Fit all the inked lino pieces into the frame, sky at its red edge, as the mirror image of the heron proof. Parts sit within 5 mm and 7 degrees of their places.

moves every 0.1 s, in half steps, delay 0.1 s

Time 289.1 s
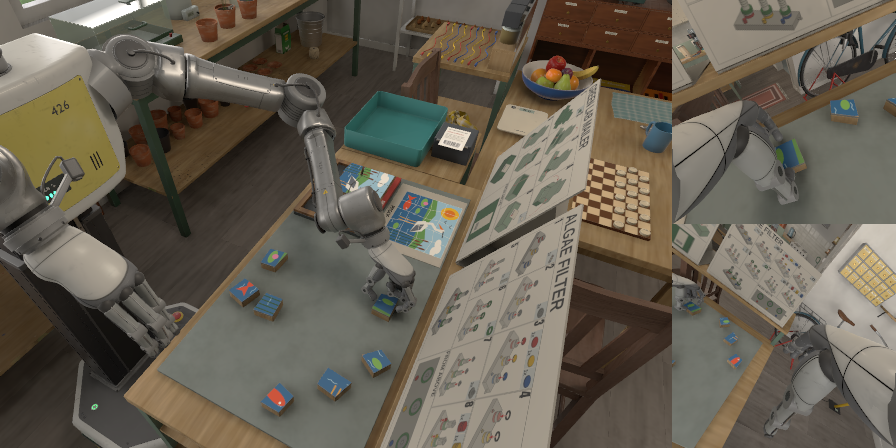C544 R428621331500600500589500454104t509490633i525612635m507613635r489613631e359590271 L525699387486596475413500549029t514481622i516418624m507453580r489456571e474630492

hold
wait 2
Lt500497500i500503500
Lt501493500i501506500
Lt502490500i501509500
Lt501490500i501511500
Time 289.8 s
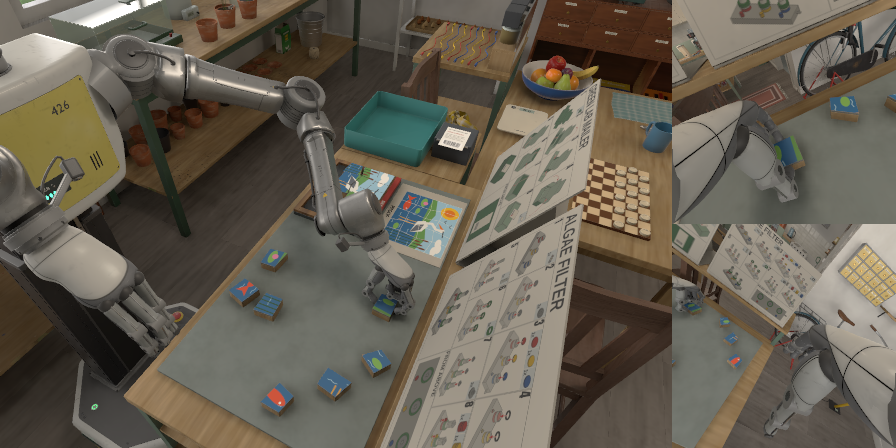C544 R428621331500600500589500454104t509490633i525612635m507613635r489613631e359590271 L525700387486596475413500549023t515477622i517422624m507453580r489456571e474631492

Lt500500499i500503499
Lt500496498i501507497m500500498r500500497
Lt500490497i502511495m500500496
Lt501488498r500500497
Lt501487498i502512497m500500497r500500497
Lt501487498m500500497r500500497
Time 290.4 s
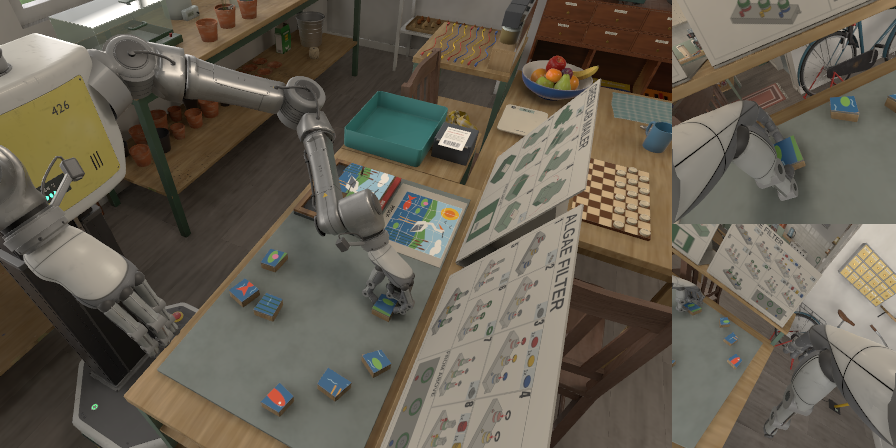C544 R428621331500600500589500454104t509490633i525612635m507613635r489613631e359590271 L525700387486596475413500549022t515477622i517424623m507453576r489456568e474631492

Lt501488497i502512496m500500497r500500497e497512495
Lt501488498m500500497r500500497e484542494
Lt501488498m500500497r500499497e472568492
Lt501488498m500500497r500499497e465578489
Lt501488497m500500497r500499497e462580480
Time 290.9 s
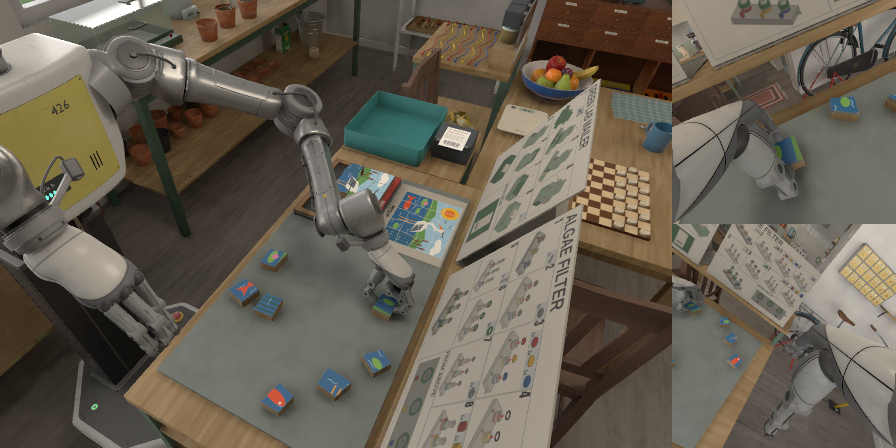C544 R428621331500600500589500454104t509490633i525612635m507613635r489613631e359590271 L525700387486596475413500549022t515477622i517424623m507453572r489456563e469642491

Lt501488497m500499497r500499498e458580472
Lt501488497e455580464
L499498502t501488497m500499499r500498499e454576455
Lt501488498m500499499e453572447
L499498502501500498500t501488498e450568439
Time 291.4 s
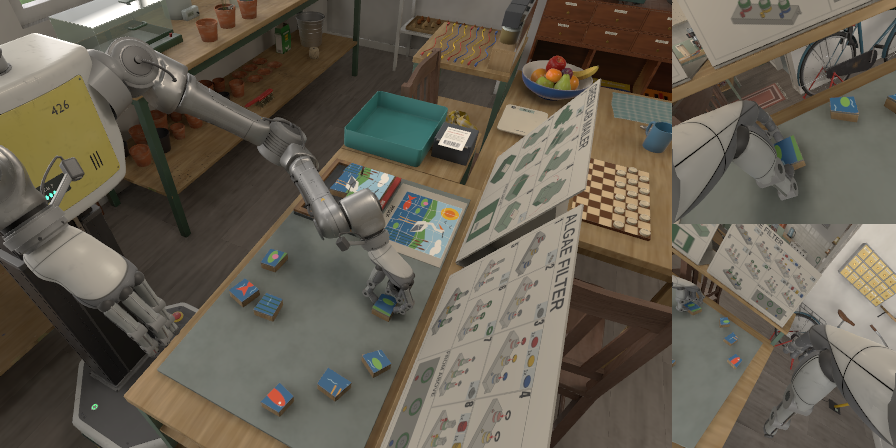C544 R428621331500600500589500454104t509490633i525612635m507613635r489613631e359590271 L525700387486596475413500549022t515477622i517424623m507452568r489454561e457662483

Lt501488498e449560430
Lt501488497e458546435
L497494500t501488497
L498482499t501488497
L500460500t501488498
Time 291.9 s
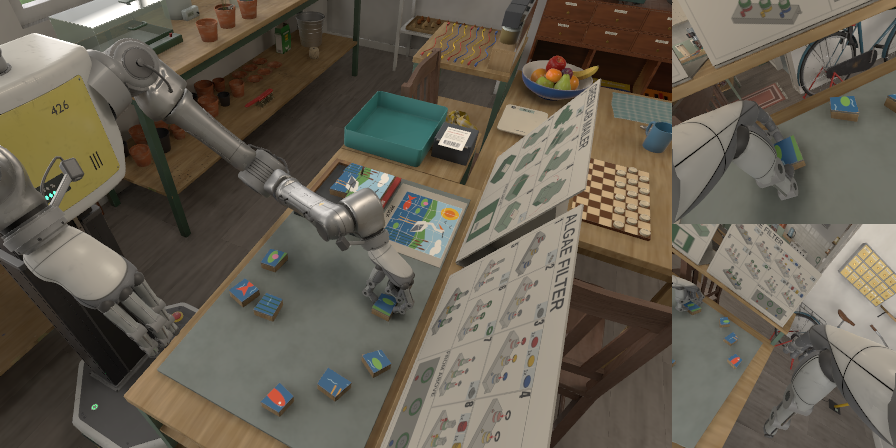C544 R428621330500600500589500454104t509490633i525612635m507613635r489613631e359590271 L525700388486596475413500549023t515477622i517424623m507451567r489453560e449672473

L499446504500498500500
L495446512500494500500
L489456522498488499500
L483470538498480496500
L480482554498472496500
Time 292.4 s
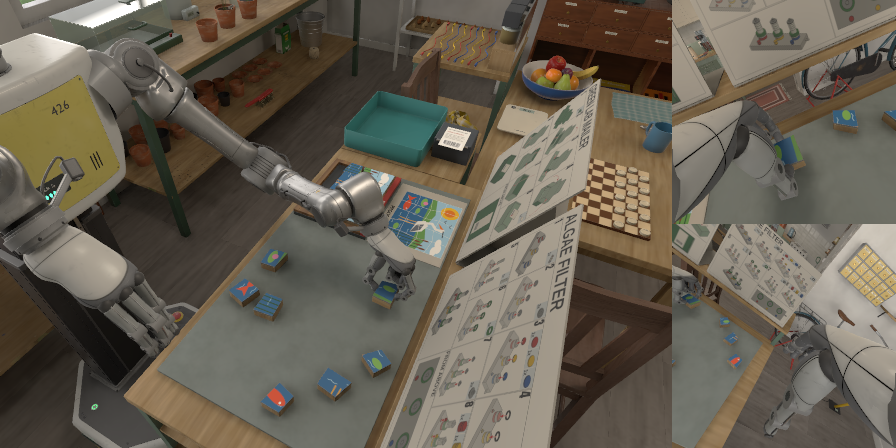C544 R428621330500600500589500454104t509490633i525612635m507613635r489613631e359590271 L524688390489596474410501543023t515477622i517424623m507451567r489453560e448672476

L476490566498466496500
L473496572500462494500
L472500573500460494500
L472502573501460493500
L472502573501460493500
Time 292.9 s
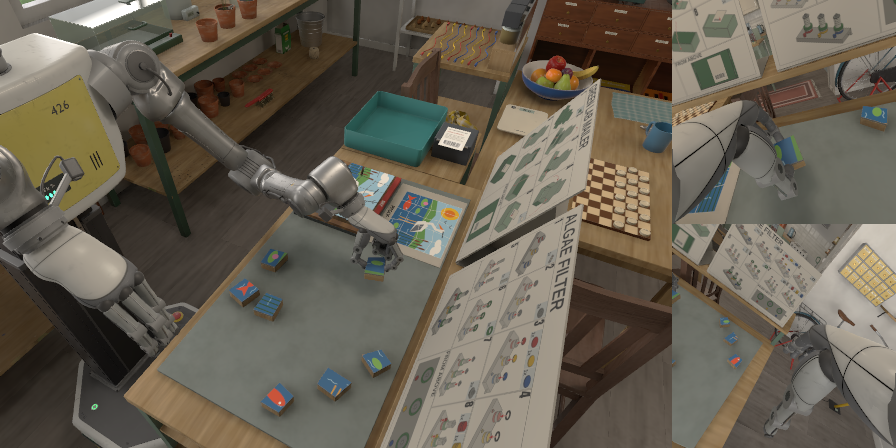C544 R428621331500600500589500454104t509490633i525612635m507613635r489613631e359590271 L519686406501596471401506516023t515477622i517424623m507451567r489453560e438679482

L472500573501460493500
L472500573502460494500
L472500573502460494500
L473502572502460494500
L472502570502460494500
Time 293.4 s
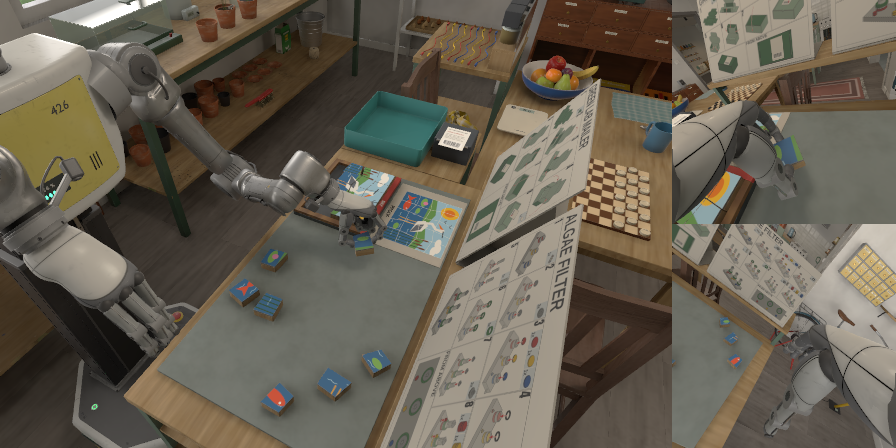C544 R428621331500600500589500454104t509490633i525612635m507613635r489613631e359590271 L513687427518595475403513477023t515477622i517424623m507451567r489453560e422687486

L473500572505460494500
L473500572505460494500
L474502570505460494500
L473502572505458497500e474508499
L474500570505458497500
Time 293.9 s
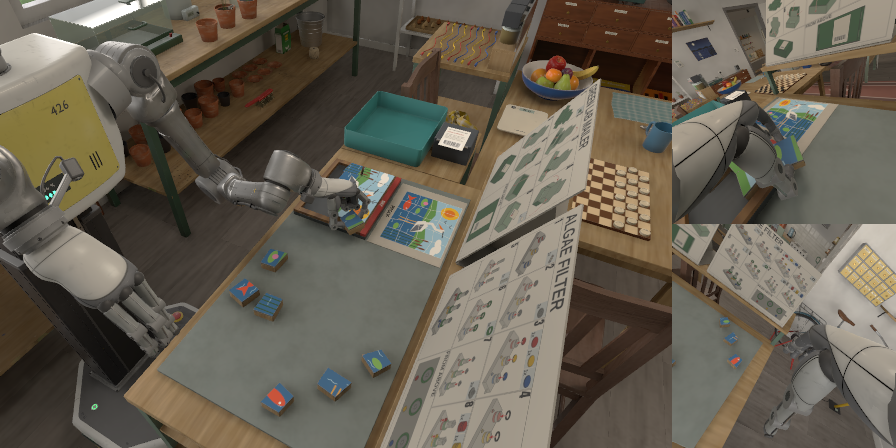C544 R428621331500600500589500454104t509490633i525612635m507613635r489613631e359590271 L507687446531594487418519446023t515477622i517424623m507451567r489453560e412690486

L474500570507460495500
L474502570507460495500
L474502570507460495500
L474502570507458498500e479510469
L478502566507462498500e484510466
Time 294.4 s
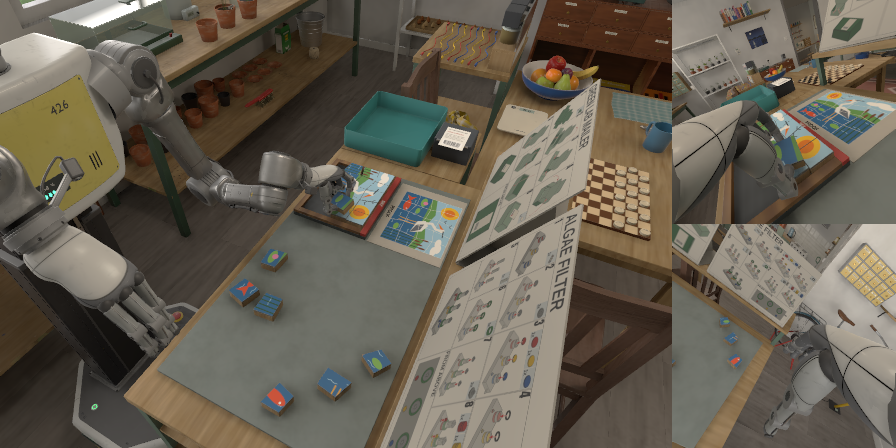C544 R428621331500600500589500454104t509490633i525612635m507613635r489613631e359590271 L501687463536593501441524423023t515477622i517424623m507451567r489453560e406692486

L482502553507468498500e493506478
L485502542506474500500e500500494
L489502528504482501500e503498497
L494502519499490502500e504500495
L498504509488496505500e510500495
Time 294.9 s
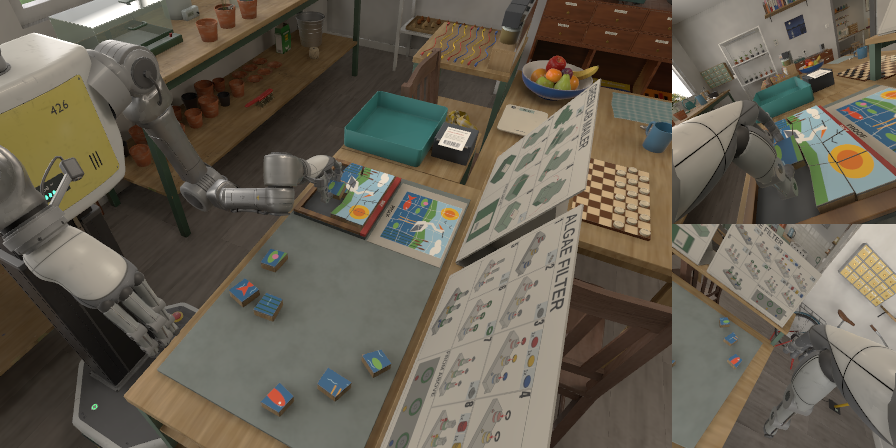C544 R428621331500600500589500454104t509490633i525612635m507613635r489613631e359590271 L497688476535592515463528411023t515477622i517424623m507451567r489453560e403693482

L500504506479500509500e516498500
L500504506477500512500
L500504506475500511500
L499504504475500511500
L499504504479500509500
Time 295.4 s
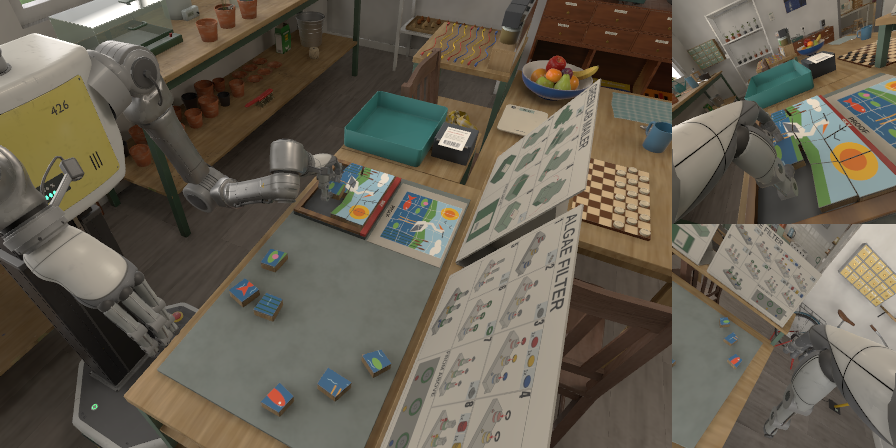C544 R428621331500600500589500454104t509490633i525612635m507613635r489613631e359590271 L497689477527596497463508407023t515477622i517424623m507451567r489453560e406693480

L500502503488500505500
L499498502
hold
hold
hold
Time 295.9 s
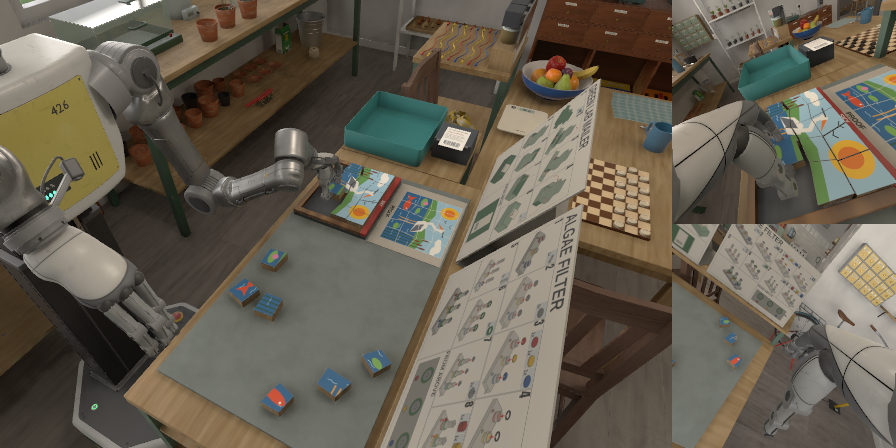C544 R428621331500600500589500454104t509490633i525612635m507613635r489613631e359590271 L497690477524597490463500407023t515477622i517424623m507451567r489453560e407693478

hold
hold
L500500503
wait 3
L499500502
L502502501498500499500
L502504501497500497500
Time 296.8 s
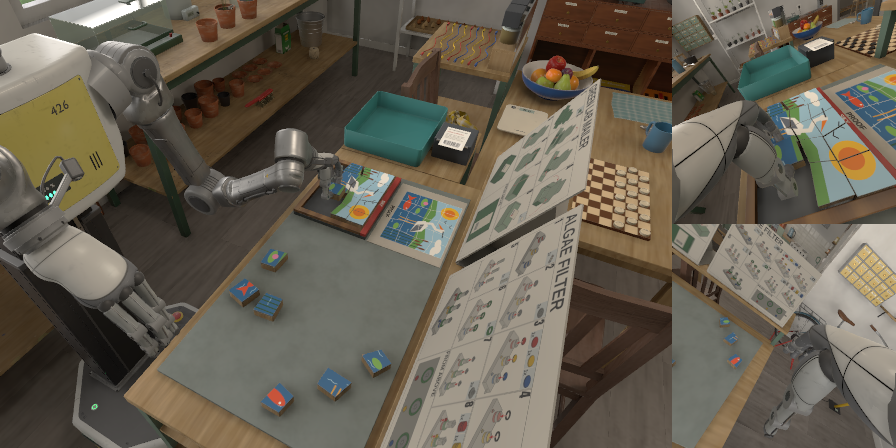C544 R428621331500600500589500454104t509490633i525612635m507613635r489613631e359590271 L497690477524597490463500407023t515477622i517424623m507451567r489453560e407693479

L502506501
L499510502
L499510502501500498500
L502510501504500498500e497500510
L504508501507500498500
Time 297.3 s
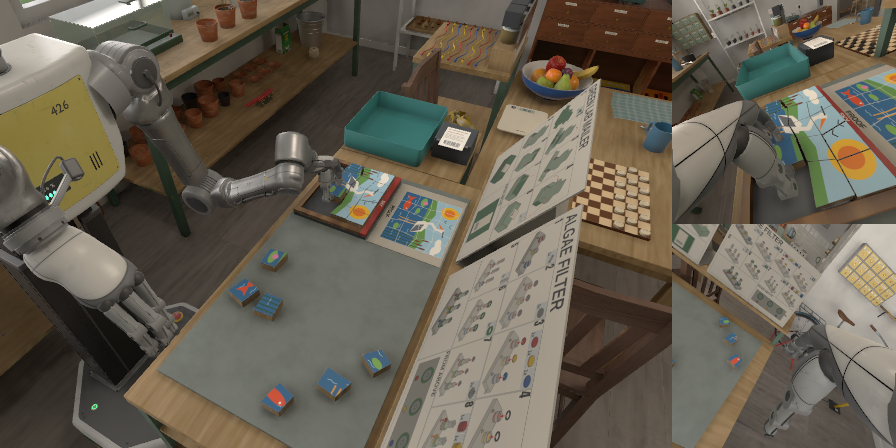C544 R428621331500600500589500454104t509490633i525612635m507613635r489613631e359590271 L498693477525596489463500407023t515477622i517424623m507451567r489453560e405693479

L503506500514500493500
L498508496520500488500
L495510493526500488500
L494510492530500486500
L495508493525500489500
